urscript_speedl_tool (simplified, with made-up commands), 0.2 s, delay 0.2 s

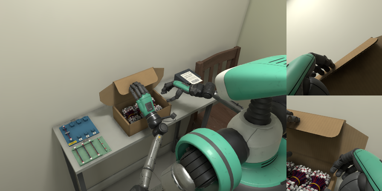R 137 800 940, -64 77 0, -51 -43 75, 34, tips 15 23 124, 21 71 125, 4 72 125, -13 72 122, -27 74 109. L -11 749 898, -55 19 81, 11 98 -16, 86, tips 15 2 124, 21 -98 125, 4 -98 125, -13 -97 122, -28 -96 107. Base. Camera 1731, 1 65 76, 100 -2 0

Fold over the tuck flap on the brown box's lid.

right: speedl(in_tool([0.000, 0.000, 0.000, 0.00, 0.00, 0.00]), a=5)
right: rq_move(151)
right: set_thumb([0.000, 0.000, 0.000])
right: set_index([0.000, 0.000, 0.000])
right: set_middle([0.000, 0.000, 0.000])
right: set_ring([0.000, 0.000, 0.000])
right: set_little([0.000, 0.000, 0.000])
left: speedl(in_tool([0.001, -0.006, -0.007, 0.00, 0.00, 0.00]), a=5)
left: rq_move(42)
left: set_thumb([0.000, 0.000, 0.000])
left: set_index([0.000, 0.000, 0.000])
left: set_middle([0.000, 0.000, 0.000])
left: set_ring([0.000, 0.000, 0.000])
left: set_little([0.000, 0.000, 0.000])
set_base([0.000, 0.000, 0.00])
